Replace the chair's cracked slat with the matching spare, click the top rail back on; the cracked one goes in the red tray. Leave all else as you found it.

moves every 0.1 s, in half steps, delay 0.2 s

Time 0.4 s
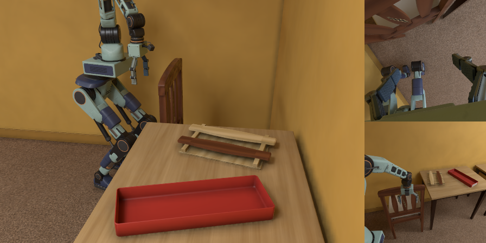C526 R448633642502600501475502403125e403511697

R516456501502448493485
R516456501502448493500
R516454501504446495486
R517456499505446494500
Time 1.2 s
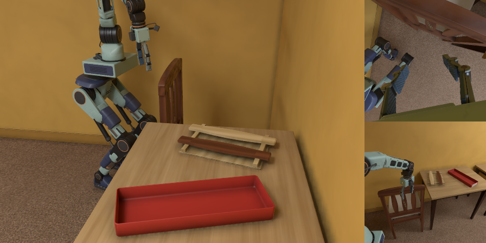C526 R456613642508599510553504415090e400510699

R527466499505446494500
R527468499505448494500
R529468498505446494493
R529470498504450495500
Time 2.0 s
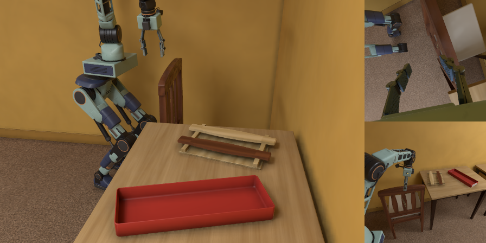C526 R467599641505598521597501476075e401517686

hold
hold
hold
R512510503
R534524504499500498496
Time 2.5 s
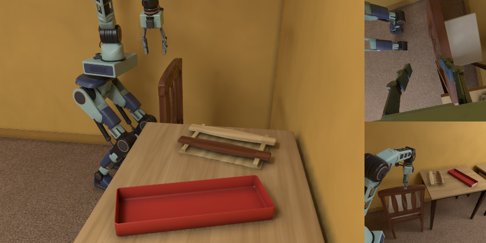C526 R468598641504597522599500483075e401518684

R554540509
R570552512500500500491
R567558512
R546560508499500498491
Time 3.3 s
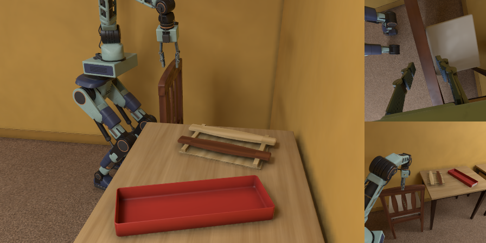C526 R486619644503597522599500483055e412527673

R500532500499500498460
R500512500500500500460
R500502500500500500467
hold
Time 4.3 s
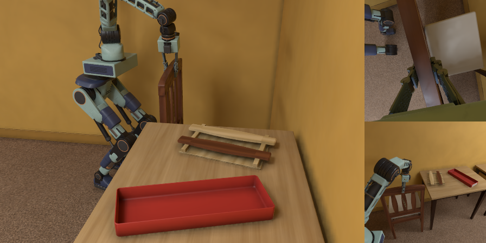C526 R486627644504597522599500483029e413529671

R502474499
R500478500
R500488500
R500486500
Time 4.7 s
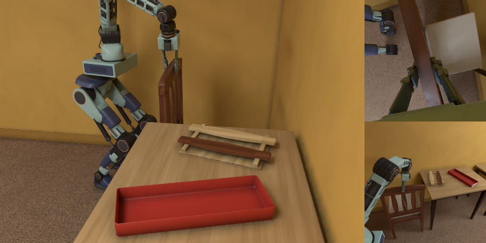C526 R487624644504597522599500483031e413528672

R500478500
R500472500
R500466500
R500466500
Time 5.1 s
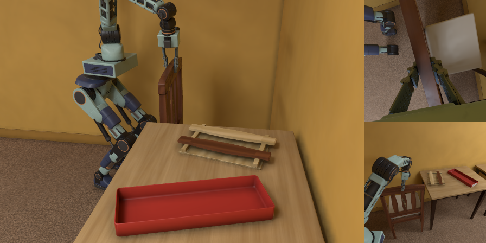C526 R487620644503597522599500483030e413527674

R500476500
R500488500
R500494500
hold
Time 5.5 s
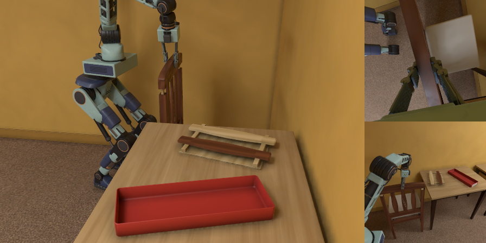C526 R487615644504597522599500483029e412526675

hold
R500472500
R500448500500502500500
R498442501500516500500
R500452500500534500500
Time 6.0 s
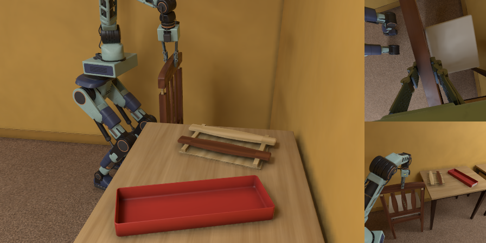C526 R487611644504597522599500483029e412524676

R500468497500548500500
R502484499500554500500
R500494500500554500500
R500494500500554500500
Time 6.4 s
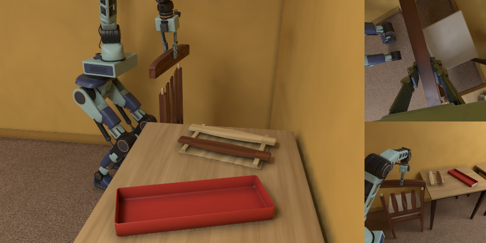C526 R487603643510597520589500455029e410520683

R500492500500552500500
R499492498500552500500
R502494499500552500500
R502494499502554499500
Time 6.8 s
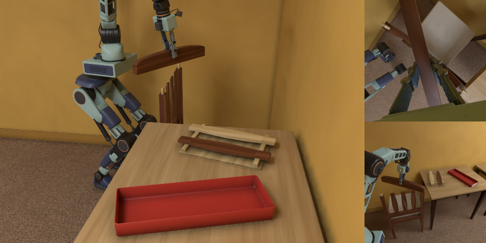C526 R487602643517597514563500422029e409515690

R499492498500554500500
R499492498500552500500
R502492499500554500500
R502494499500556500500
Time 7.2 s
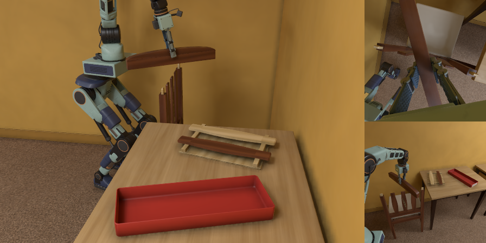C526 R487601643522597506525500403029e409512697

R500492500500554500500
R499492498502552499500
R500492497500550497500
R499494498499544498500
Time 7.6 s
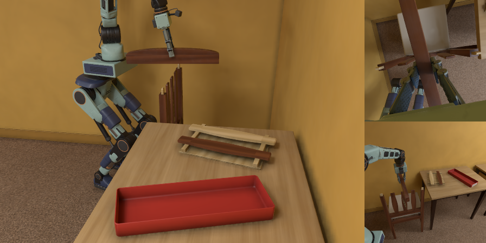C526 R488601642522598496482500402029e410510704

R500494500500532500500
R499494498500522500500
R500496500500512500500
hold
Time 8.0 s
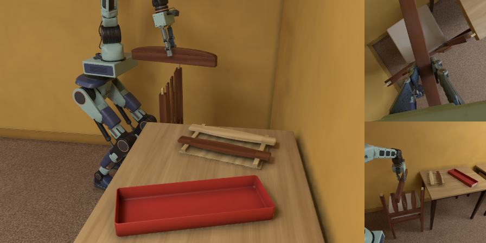C526 R488600642520597489453500412029e410509707

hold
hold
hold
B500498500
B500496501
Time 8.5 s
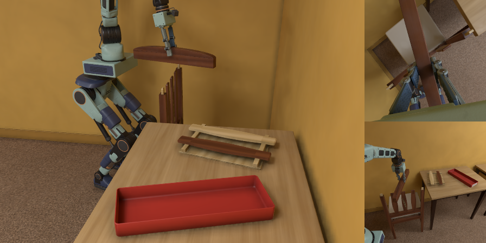C526 R488600642519597489450500413029e410509707

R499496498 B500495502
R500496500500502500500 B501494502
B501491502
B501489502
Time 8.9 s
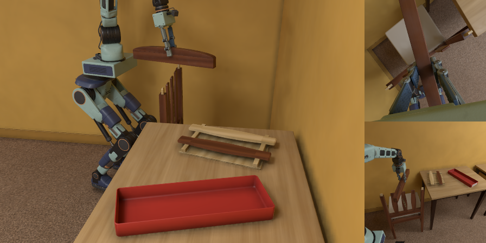C526 R487600640519597489450500413029e410509705

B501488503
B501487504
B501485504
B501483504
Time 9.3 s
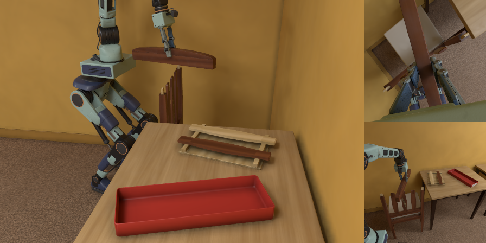C526 R487600636519597489450500413029e409509700

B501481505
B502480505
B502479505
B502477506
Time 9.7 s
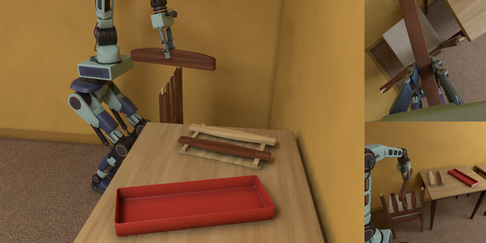C526 R486600630519597489452500412029e407509693

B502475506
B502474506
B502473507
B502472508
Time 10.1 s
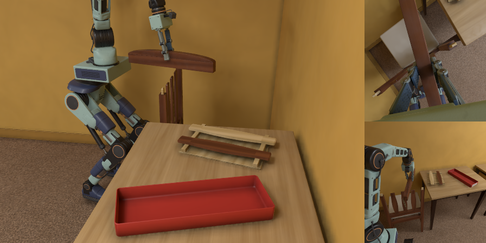C526 R485600621520597490453500412029e405509682

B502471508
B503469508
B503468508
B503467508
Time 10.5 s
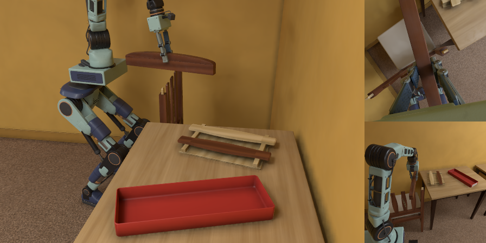C526 R483600611520597490455500410029e402509670

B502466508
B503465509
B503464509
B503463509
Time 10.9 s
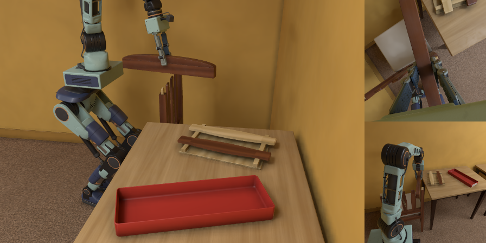C526 R482600599520597491458500409029e399509656

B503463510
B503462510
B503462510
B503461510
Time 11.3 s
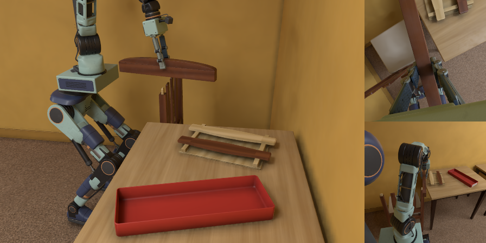C526 R482600586520597491461500408029e397509641

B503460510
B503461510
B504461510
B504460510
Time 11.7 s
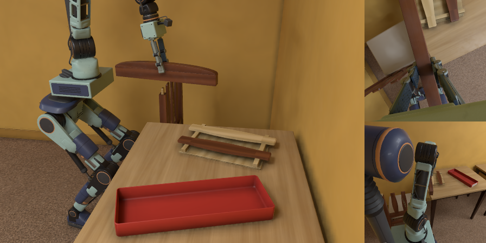C526 R481600572521598492463500407029e395509624

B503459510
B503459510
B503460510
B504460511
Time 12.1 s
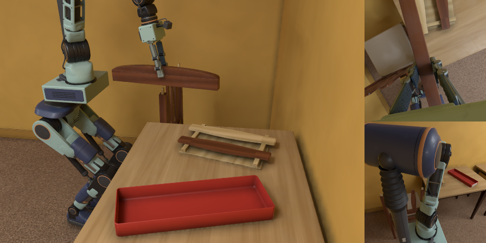C526 R481600558521598492466500406029e393509607

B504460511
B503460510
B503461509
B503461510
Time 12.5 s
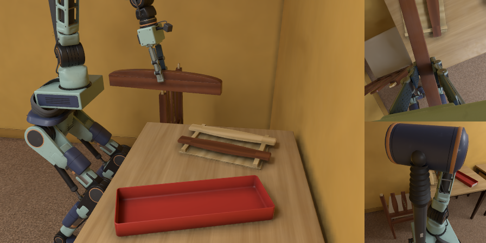C526 R482600543521598493469500405029e392509590

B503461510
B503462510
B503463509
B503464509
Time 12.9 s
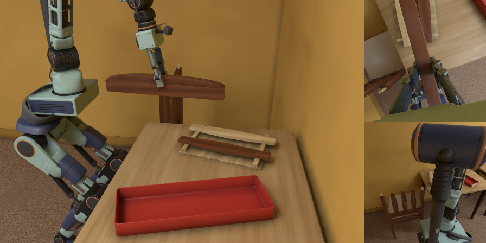C526 R482600530521598494472500404029e392509574

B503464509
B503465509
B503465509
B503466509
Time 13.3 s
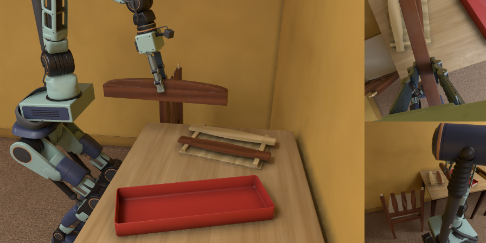C526 R484600517521598494475500403029e392509559

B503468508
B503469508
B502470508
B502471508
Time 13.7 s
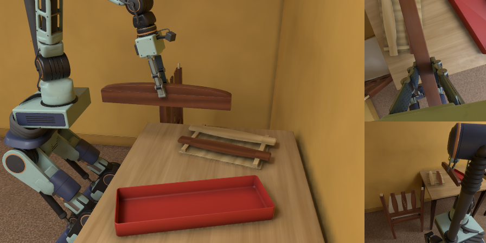C526 R485600506522598495477500403029e392509545

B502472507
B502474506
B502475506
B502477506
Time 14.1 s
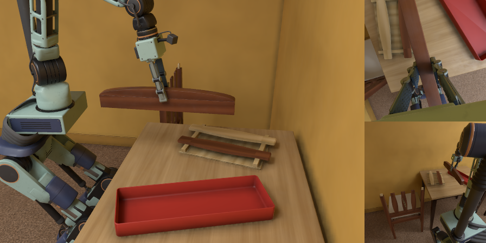C526 R486600496522598495480500402029e393509533

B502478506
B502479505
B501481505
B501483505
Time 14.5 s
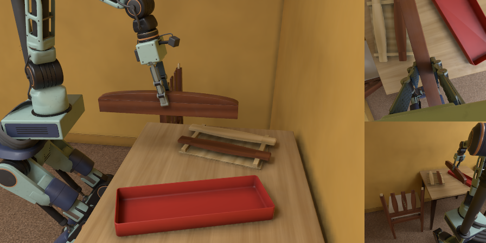C526 R488600488522598496481500402029e393509524

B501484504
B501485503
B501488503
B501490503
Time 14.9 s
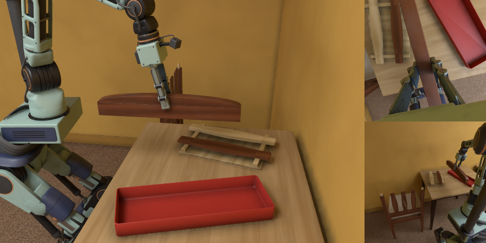C526 R489600483522598496483500402029e394509517

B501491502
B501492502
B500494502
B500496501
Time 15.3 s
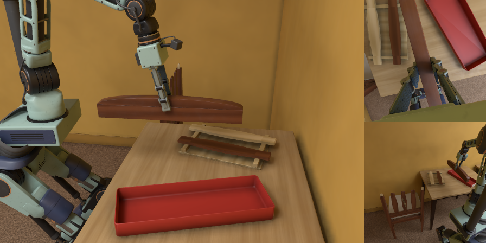C526 R489600479522598496483500401029e394509513

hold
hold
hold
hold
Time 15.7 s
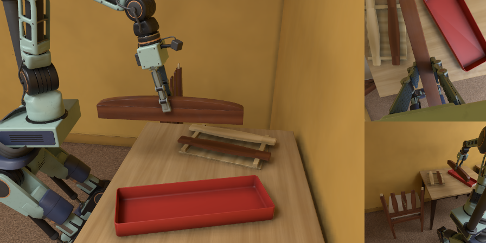C526 R490600479522598496483500401029e394509512

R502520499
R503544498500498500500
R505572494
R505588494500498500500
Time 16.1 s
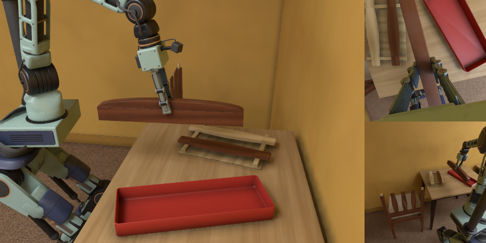C526 R490605478522597496484500401029e396509510

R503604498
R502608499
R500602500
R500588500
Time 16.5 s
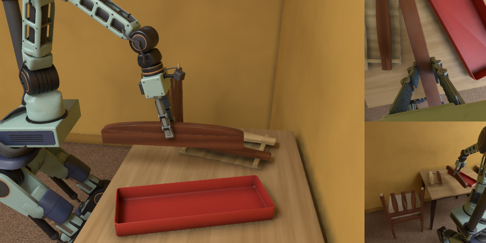C526 R491627477522597496485500401029e403514504

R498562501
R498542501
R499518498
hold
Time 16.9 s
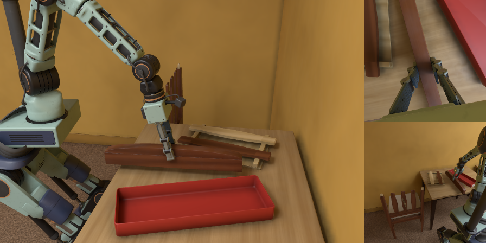C526 R491643477522598496485500401029e410518499

hold
hold
hold
hold
R500498500
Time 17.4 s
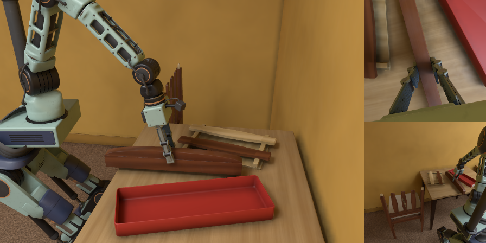C526 R491644477522598496485500401029e411519499

R500504500
R498508501
R498508501
R500508500
R500508500
